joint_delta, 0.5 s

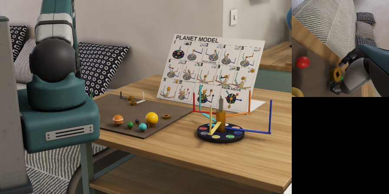R joints -71 58 87 -7 -34, 282 635 843, 37 5 -93, -14 99 0, 31, tips 15 15 124, 15 79 125, 7 43 74. Torso joints 677. Base. Camera -169 -1032 1372, 40 87 -29, 91 -42 -3

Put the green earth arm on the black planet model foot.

R500500500499500491t501507500i500492500m500500499 B500500500
